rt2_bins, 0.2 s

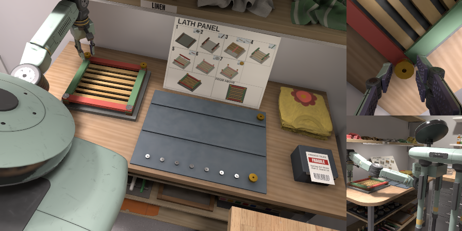R 802 268 882, 0 0 -100, -79 61 0, 37. Base. Camera -45 -306 1682, 62 12 -77, 28 -96 8

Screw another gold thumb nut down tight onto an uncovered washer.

0 128 128 128 128 128 213 176 128 128 128
